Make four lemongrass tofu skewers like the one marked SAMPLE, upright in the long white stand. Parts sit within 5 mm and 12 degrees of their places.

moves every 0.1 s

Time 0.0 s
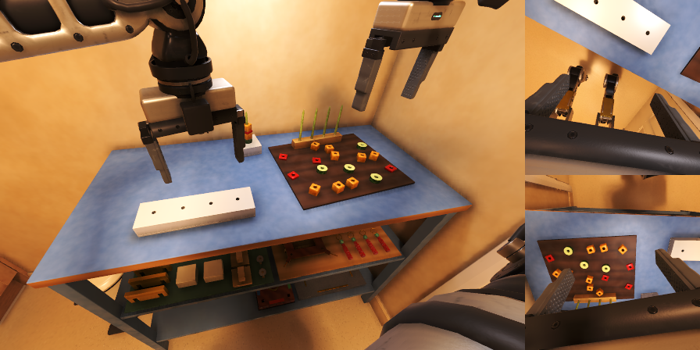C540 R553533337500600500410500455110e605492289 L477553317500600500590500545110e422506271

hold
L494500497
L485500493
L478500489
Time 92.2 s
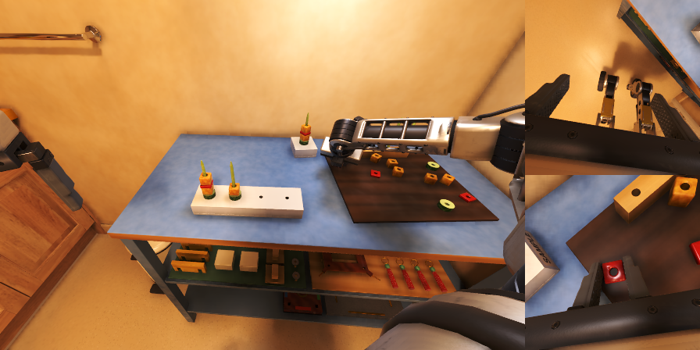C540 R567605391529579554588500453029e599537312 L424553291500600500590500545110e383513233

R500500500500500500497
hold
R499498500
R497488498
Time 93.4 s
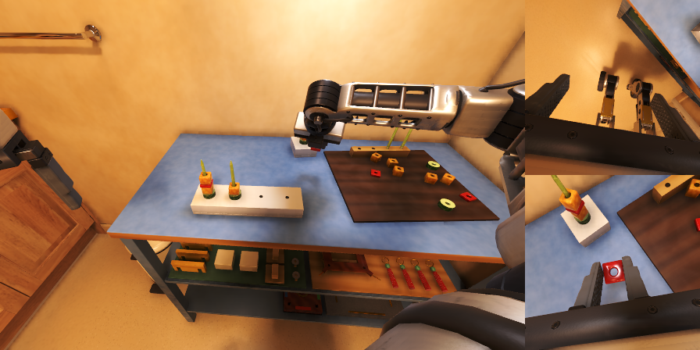C540 R538578376520579558595500467027e595530316 L424553291500600500590500545110e383512233

R455480478500491500500
R454483477500491500500e478489514
R454484477500491500500
R453485477500491500500
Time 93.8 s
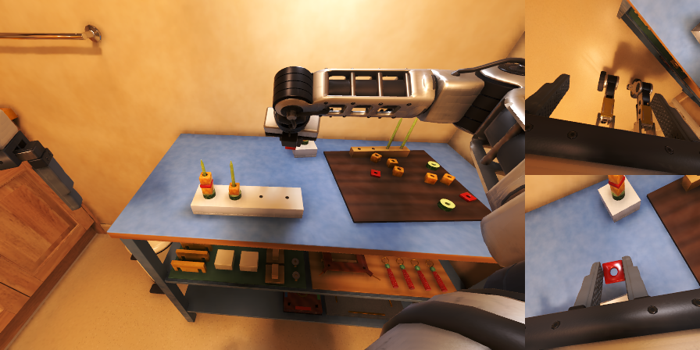C540 R517570366512579560598500481027e584526322 L424553291500600500590500545110e383512233

R453487476500492500500
R453489476500493500500
R453491476499493500500
R454494477500494500500
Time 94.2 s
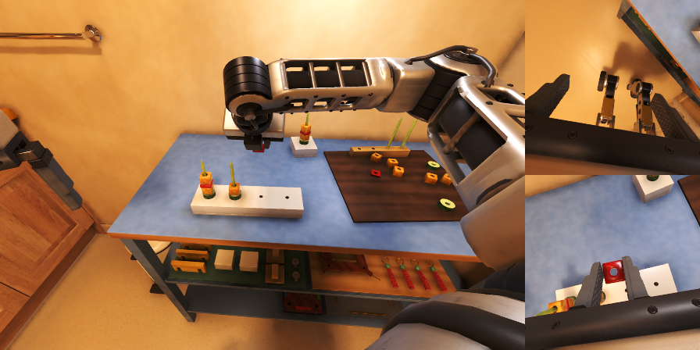C540 R496565355505579561600500492027e568524328 L424553291500600500590500545110e383512233

R456497478500495501500e460495507
R465501482e467496504
R477503488e473498501
R488503494
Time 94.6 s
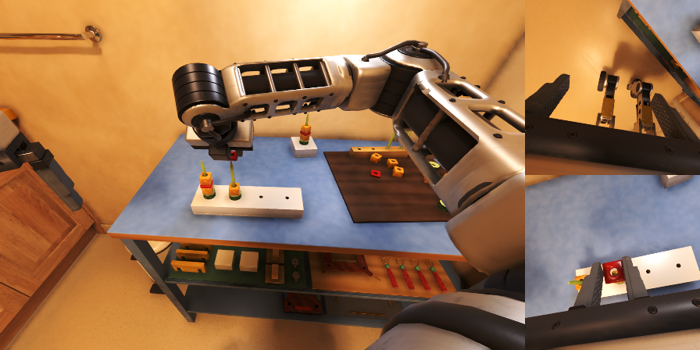C540 R483566348503579561600500495027e553522330 L424553290500600500590500545110e383512233

hold
hold
hold
hold
hold
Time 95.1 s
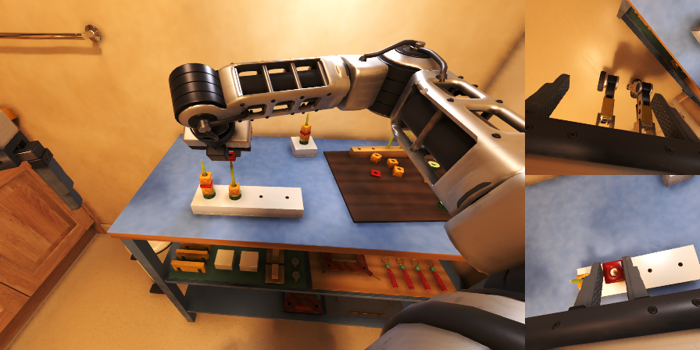C540 R483566347502579561600500495027e552522330 L424553291500600500590500545110e383512233

R500506500
R500514501
R500524501
R500531500
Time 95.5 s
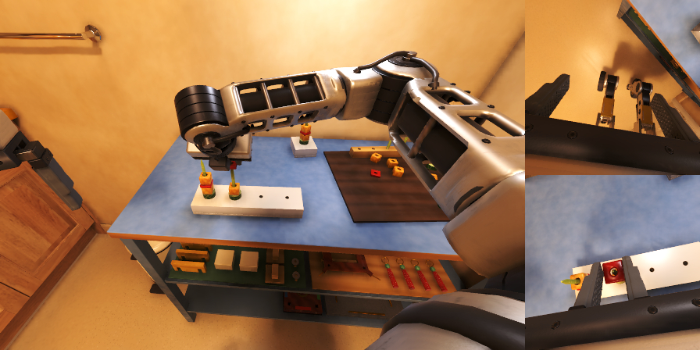C540 R483574348503579561600500495027e552526331 L424553291500600500590500545110e383512233

R500534500
R500533500
R500525500
R500516500
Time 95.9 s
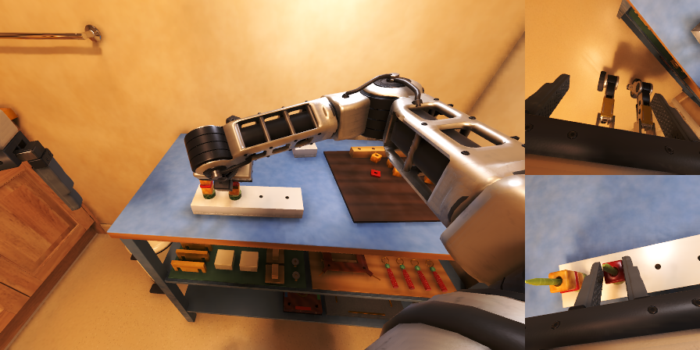C540 R483586348503579561600500495027e551533331 L424553291500600500590500545110e383512233

R500508499
hold
hold
hold
R500500500500500499516
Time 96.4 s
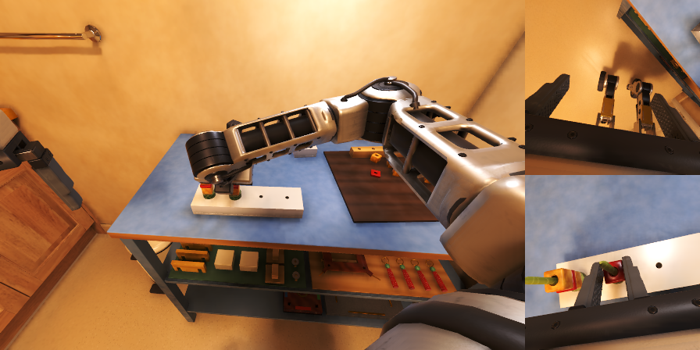C540 R483588348503579561600500495027e551534331 L424553291500600500590500545110e383512233

hold
R499500500500500500500
hold
R500497495
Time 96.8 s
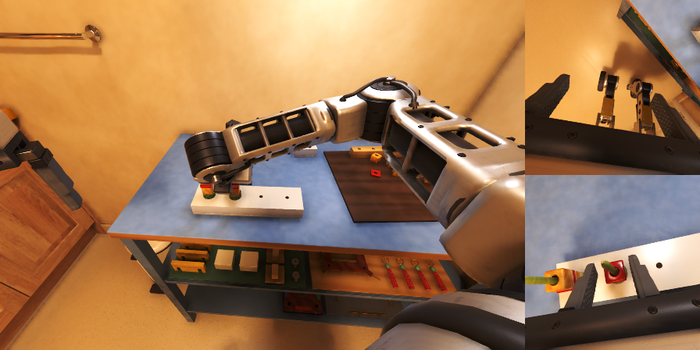C540 R482587347503579561600500495043e550534331 L424553291500600500590500545110e383512233

R500492484
R507487475499500500500
R519482472498500500500e511489500
R533483480497500500500
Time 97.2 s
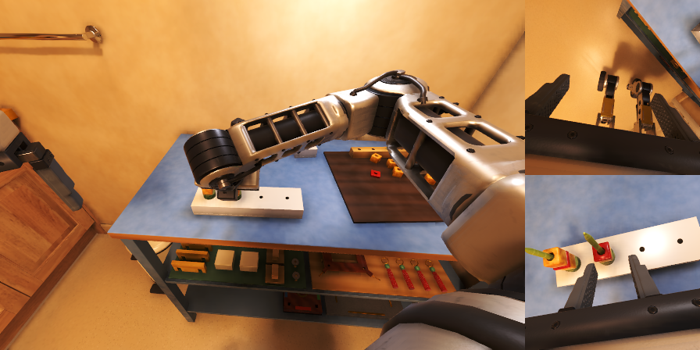C540 R488582337502580560600500496043e552532331 L424554291500600500590500544110e383513233

R544490495496500500500
R550496507494501500500
R551499513494501500500
R550501516495501500500
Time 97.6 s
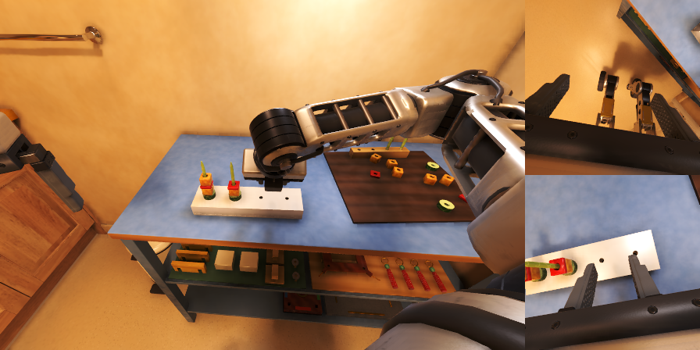C540 R510580340503585553600500495043e576530326 L424554291500600500590500545110e383513233

R550502517496503500500
R550502517497505500500
R550501517498505500500
R550500517499505500500
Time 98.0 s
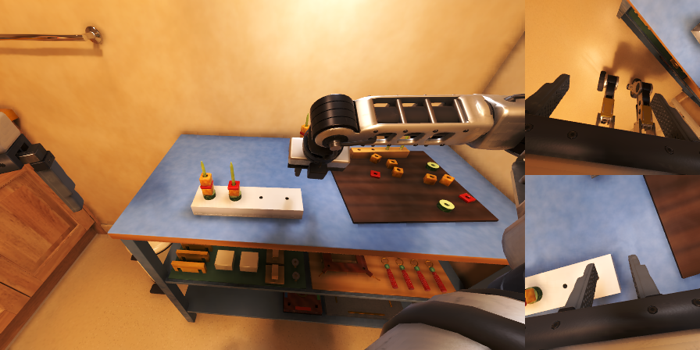C540 R532581348505587549599500488043e599531313 L424554291500600500590500545110e383513233

R551500517500506499500
R551501517500506499500
R550502517500506500500
R550503517500507500500
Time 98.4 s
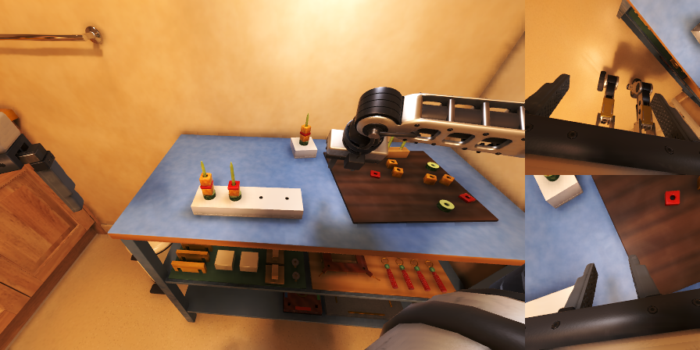C540 R555581356510587548598500479043e612532297 L424554291500600500590500545110e383513233

R550503517501507500500e516503472
R550503517502507499500e513504474
R550502518503507499500e510502478
R550502519504507499500e508501481 Le500500501
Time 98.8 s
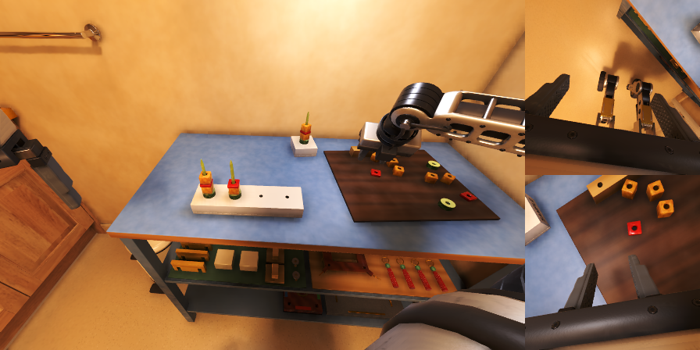C540 R577581364516585550595500469043e618531286 L424553291500600500590500545110e383512233

R550502520505506498500e505501484
R549504520505506497500e505500487
R548508520505506497500e502501491
R544514521505505498500
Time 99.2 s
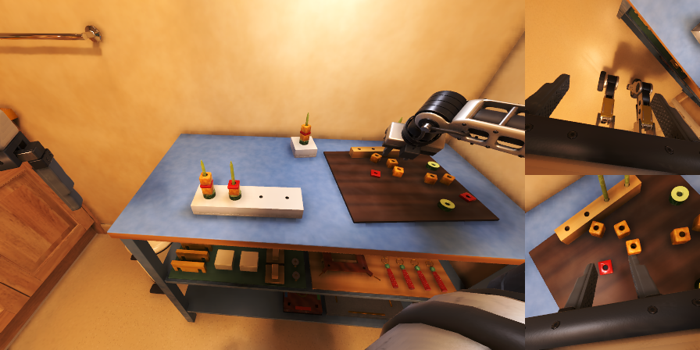C540 R599585373523581554592500460043e621532280 L424553291500600500590500545110e383513233

R539521520504504499500
R529525514502502499500
R515525508
R505518503
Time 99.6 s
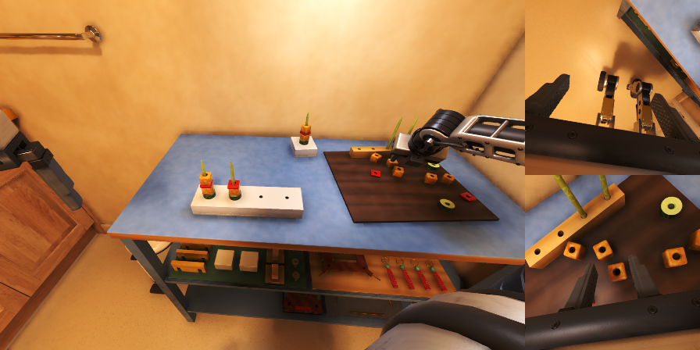C540 R609595378526579555591500458043e620532282 L424553291500600500590500545110e383513233

R501508501
hold
hold
R500508500500499500491
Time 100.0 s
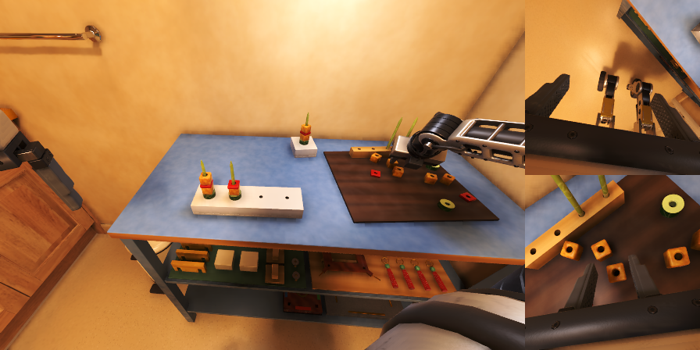C540 R610597378526579556591500458041e620532283 L424553291500600500590500545110e383513233

R501516500500498500500
R501518500
R500515500
R500508500
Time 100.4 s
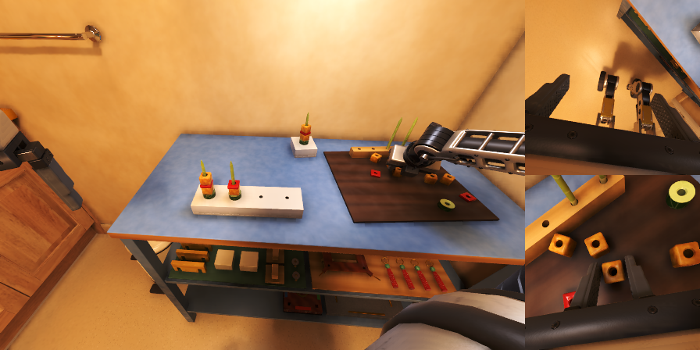C540 R610604378525579556592500460034e619532285 L424553291500600500590500545110e383513233

hold
R500500500
hold
R500500500500500500497
R500500500500500500496
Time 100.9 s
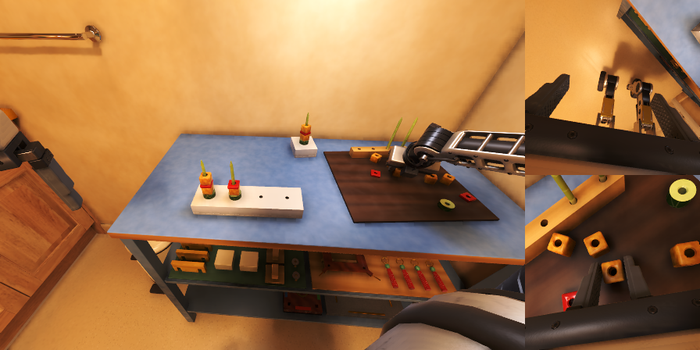C540 R610604378525579556591500460030e619532285 L424553291500600500590500545110e383513233

hold
R500500500500500500497
hold
R500500500500500500497
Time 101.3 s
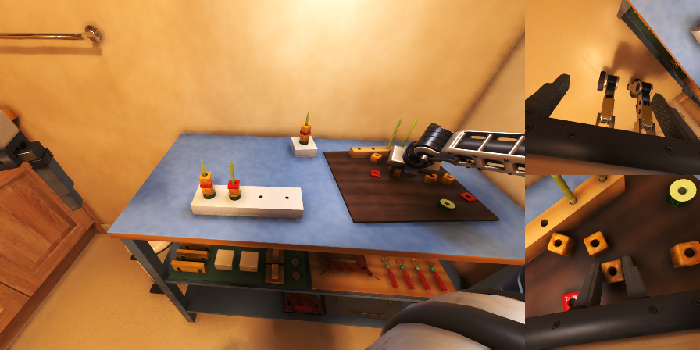C540 R610604378525579556591500460025e619532285 L424553291500600500590500545110e383513233

hold
hold
R499498500
R496489499
R490479497
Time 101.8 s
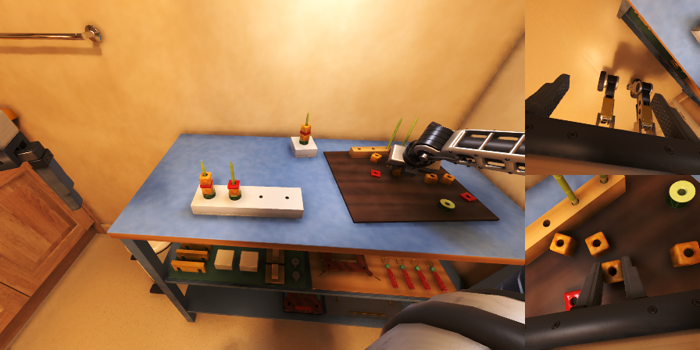C540 R609602378525579556591500460025e619532284 L424553291500600500590500545110e383513233

R477473494
R465471492500498500500
R458473491500497500500
R455477489500497500500
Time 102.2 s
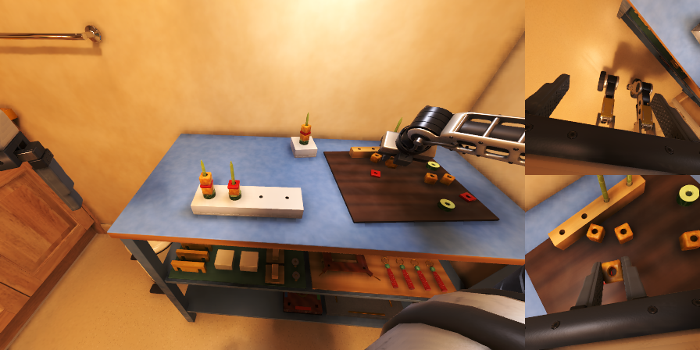C540 R595590375523579557592500462025e620532283 L424553291500600500590500545110e383513233

R452481489500496500500
R451483489500495500500
R451484489500495500500
R451485489500495500500
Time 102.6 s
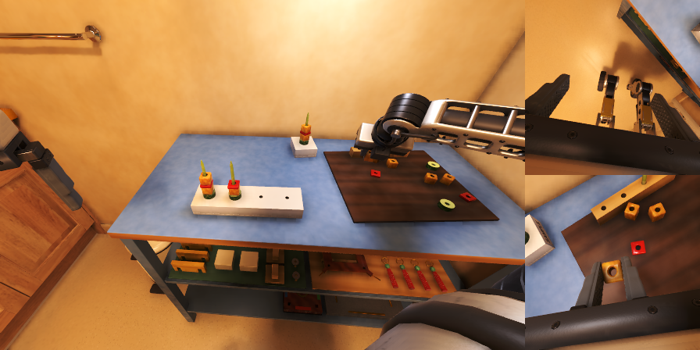C540 R574581370520579558595500468025e617531290 L424553291500600500590500545110e383513233

R450486489499495500500
R450488488499494500500
R450488488500494500500e480496529 Le500500500
R450488489500495500500e476493531
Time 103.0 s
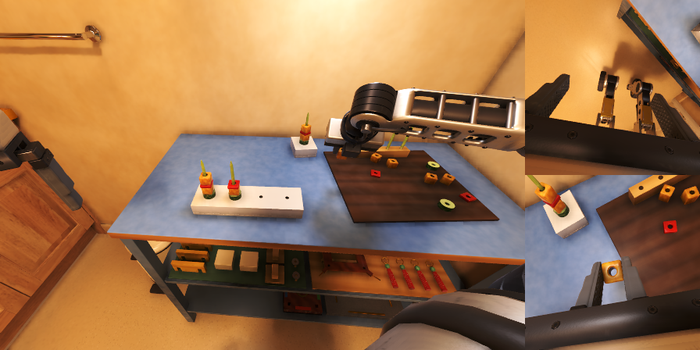C540 R551576364515579560597500476025e609531302 L424553291500600500590500545110e383513233

R449489489500494500500e473493531
R449491488500494501500e469493530
R449491488500495501500
R449491488500495500500
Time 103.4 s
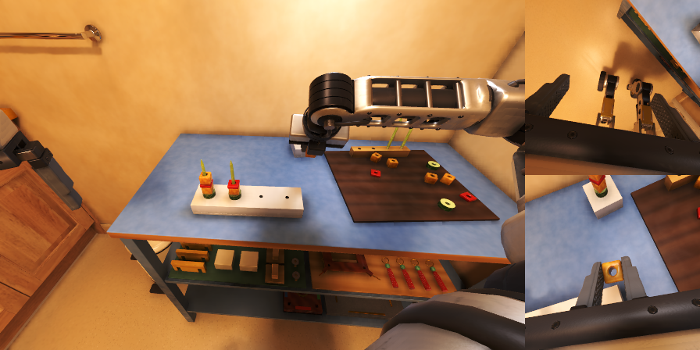C540 R529570359509579561599500485024e595527316 L424553291500600500590500545110e383513233

R449492488500495500500
R449492488500495500500
R449493488500495500500
R449493488500496500500e451491516
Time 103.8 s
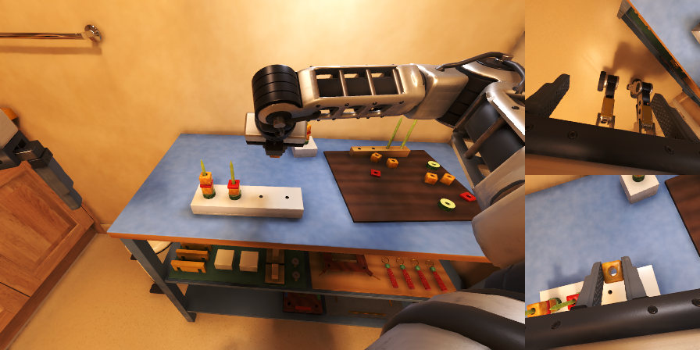C540 R506567353505579561600500492025e575525326 L424553291500600500590500545110e383513233

R451494488500497501500
R454495489500498501500
R464498491
R474500494500499500500
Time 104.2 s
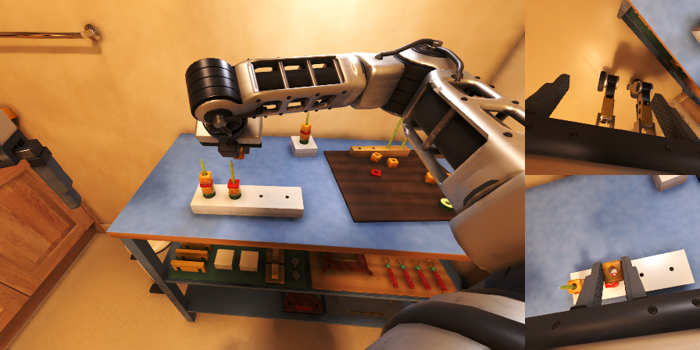C540 R486565348503579561600500495025e555522330 L424552291500600500590500545110e383513233

R487500497
hold
R500500500
hold
R500501500
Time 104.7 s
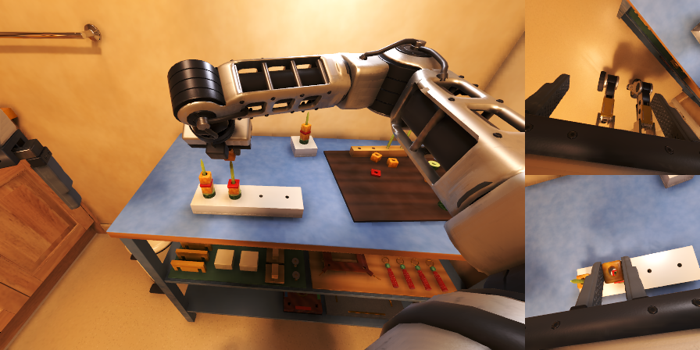C540 R483565348503579562600500496025e552522330 L424552291500600500590500545110e383513233

R500509501
R500520502
R500532501
R500539500
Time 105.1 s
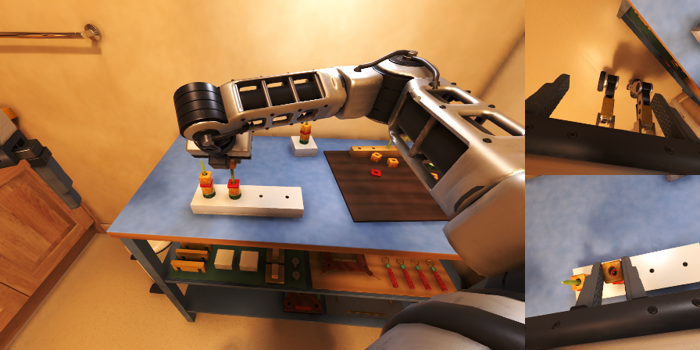C540 R483573348503579561600500495025e551527331 L424552291500600500590500545110e383513233

R499534500
R500523500
R500511499
R500503499
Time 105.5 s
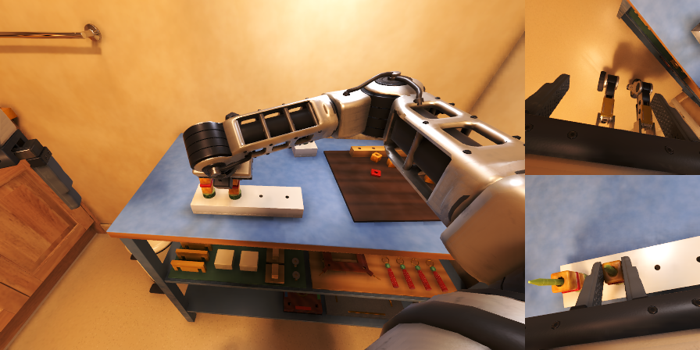C540 R483584348503579562600500495025e551532331 L424552291500600500590500545110e383513233

hold
hold
R500500500500500500516
hold
hold
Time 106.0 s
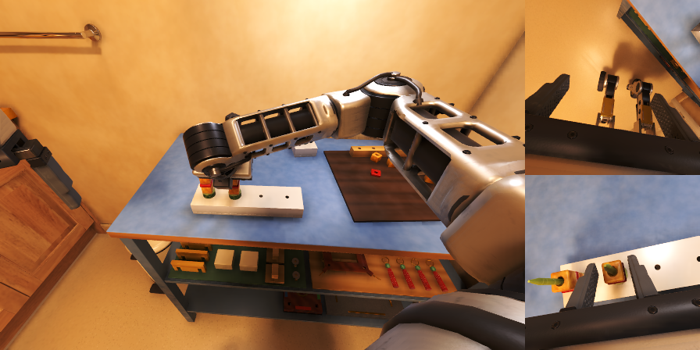C540 R483584348503579562600500496040e551532331 L424552291500600500590500545110e383513233

hold
R500495496
R499486489e496491500
R502476482e499485500
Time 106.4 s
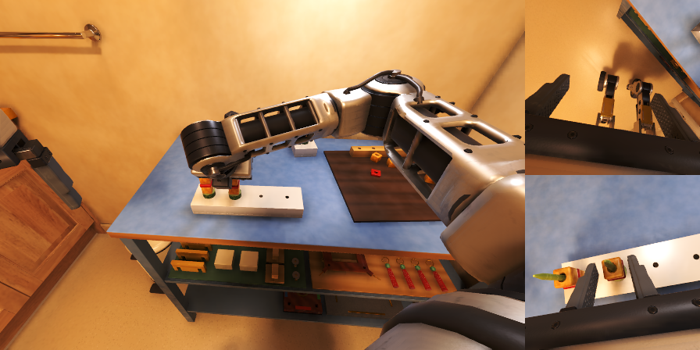C540 R482582346503579562600500496040e550531331 L424553291500600500590500544110e383513233

R509468477499500500500e504475499
R522469481497500500500e518472497
R537475492496500500500e539482495
R547483503495500500500e552491491
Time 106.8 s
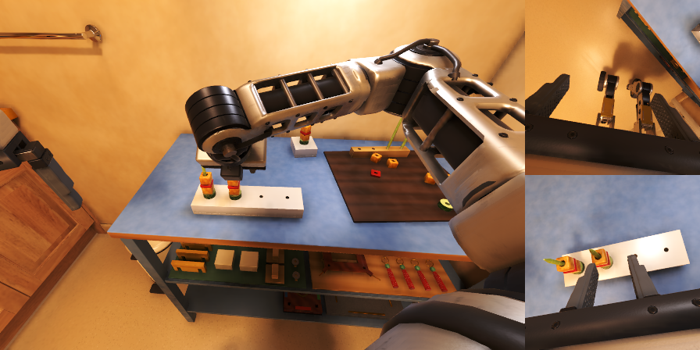C540 R492569338502581559600500496040e559521330 L424553291500600500590500545110e383513233

R550491510494500500500
R549497514494499500500
R549500517495499500500
R548502518496500500500
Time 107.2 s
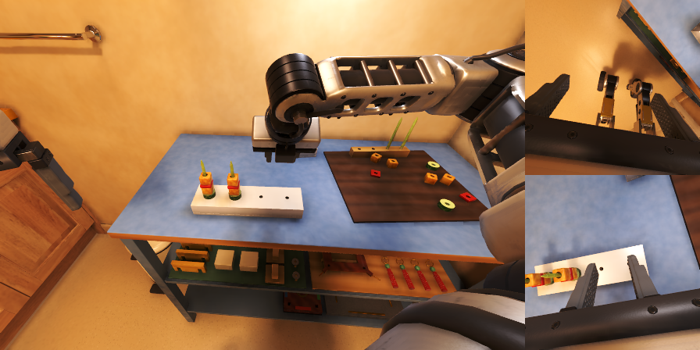C540 R514567344501585552600501497040e585523322 L424553291500600500590500545110e383513233

R548503519
R547504520499499499500
R547505521
R547506522
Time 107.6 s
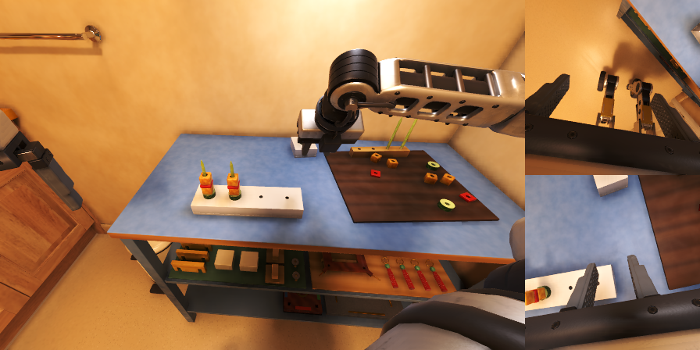C540 R535568353501587550600500498040e604528308 L424553291500600500590500545110e383513233

R547507522500499500500
R546507523
R546507523
R546508523
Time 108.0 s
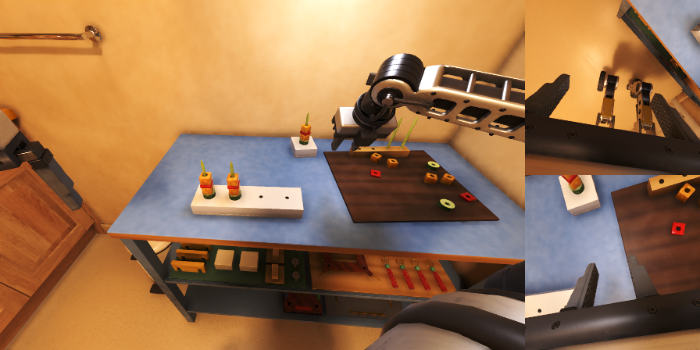C540 R556572363500587550600500499040e614531294 L424553291500600500590500545110e383513233

R545509524501499500500
R545509524503499500500
R545509524504499499500
R545510524504499499500
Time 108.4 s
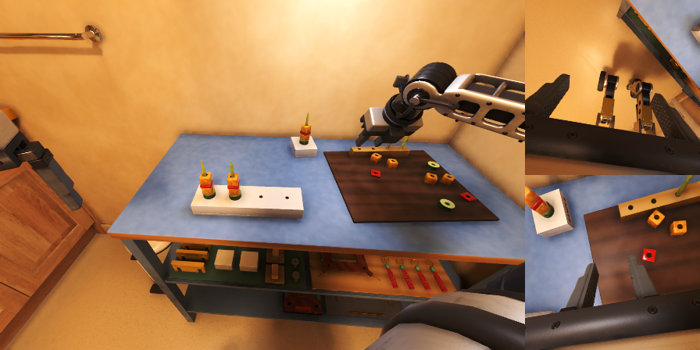C540 R576576374500585553600500501040e618531287 L424553291500600500590500545110e383513233

R544511525505499500500
R544511525506499500500e502503495
R544511525505500500500e500503500
R542511526504500500500e497501506
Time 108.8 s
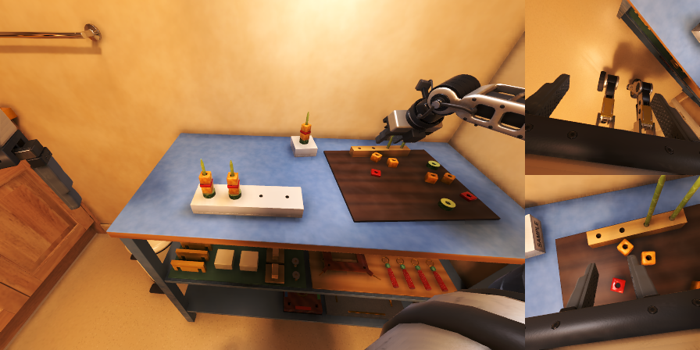C540 R596580386499581559600500502040e619531285 L424552291500600500590500545110e383513233

R540511526503499500500
R533511524502500500500
R523509519
R512506513501500499500
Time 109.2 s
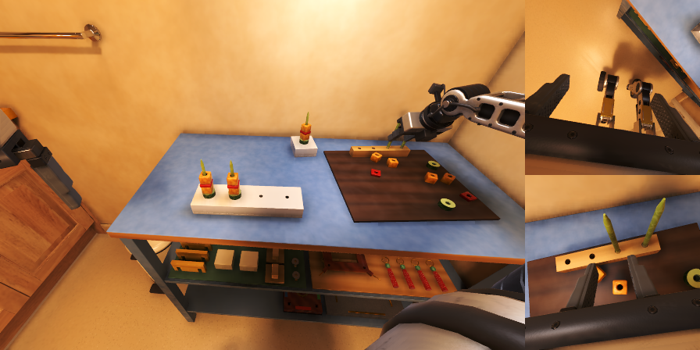C540 R611585396499579561600500502040e616532291 L424553291500600500590500545110e383513233

hold
R500500501500500500500
hold
hold
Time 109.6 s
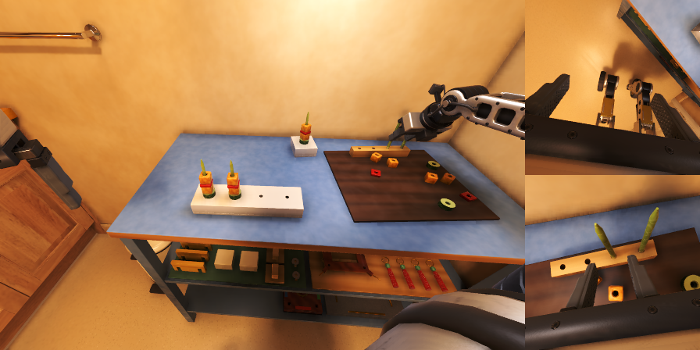C540 R612585397499579561600500502040e615532292 L424553291500600500590500545110e383513233

R499510508500500500489
R500520517
R500521520
R500516518
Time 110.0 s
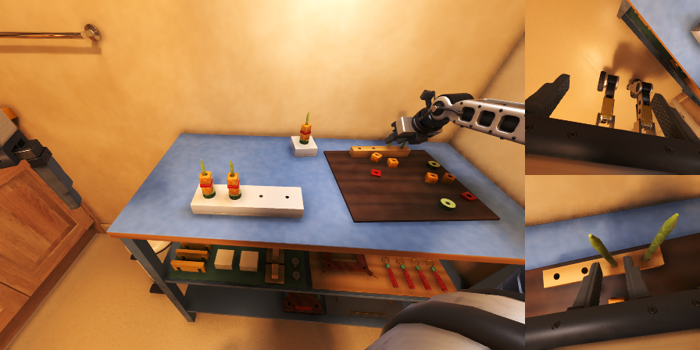C540 R612592403499579561600500502029e611533299 L424553291500600500590500545110e383513233

R500508511
hold
hold
hold
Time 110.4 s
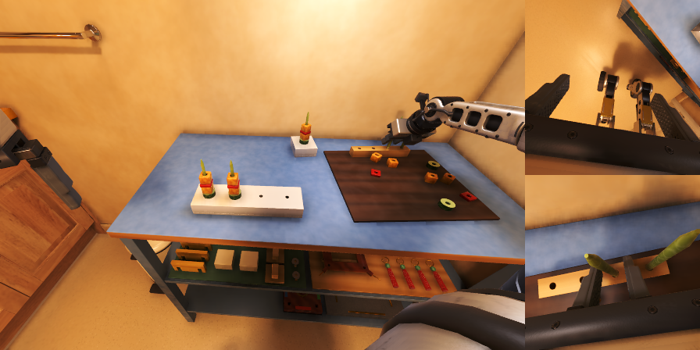C540 R612594406499579561600500502029e609534302 L424553291500600500590500545110e383513233

R500500500500500500477
hold
hold
hold
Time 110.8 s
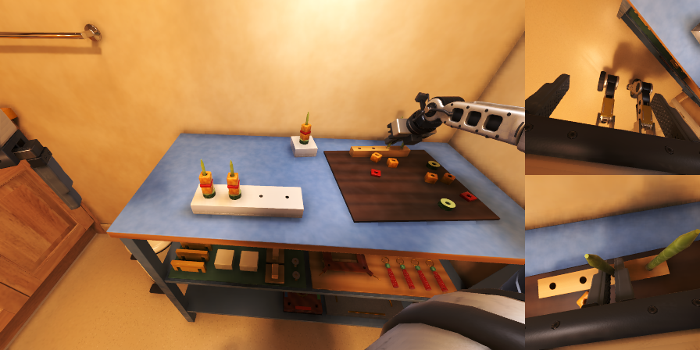C540 R612594406499579561600500502007e609534302 L424553291500600500590500545110e383513233

R499498500
R500490500
R500480500
R498470498
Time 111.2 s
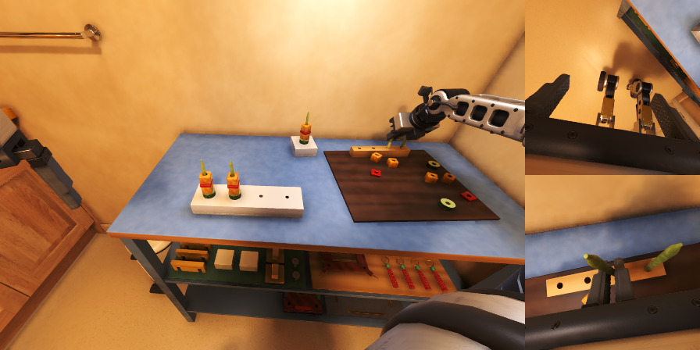C540 R611588406499579561600500502007e610533301 L424553291500600500590500545110e383513233

R493464495
R479471486
R464483478
R457491476
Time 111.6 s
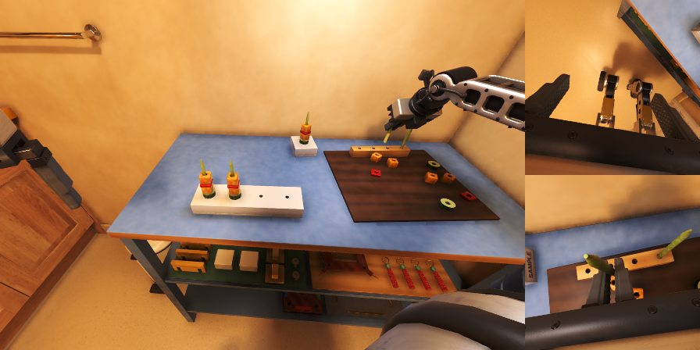C540 R600577399499579561600500502007e614531295 L424553291500600500590500545110e383513233

R454495476
R453498476500501501500
R454498476
R454498476499501500500
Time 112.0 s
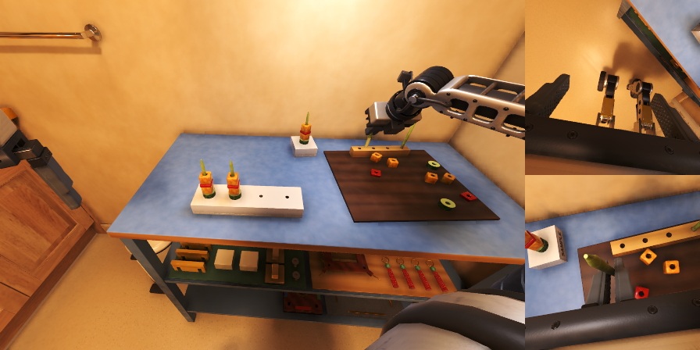C540 R580575388500579562600500501007e616531291 L424553291500600500590500545110e383513233

R454499476499501500500
R454500477
R454500477500501500500
R454501476
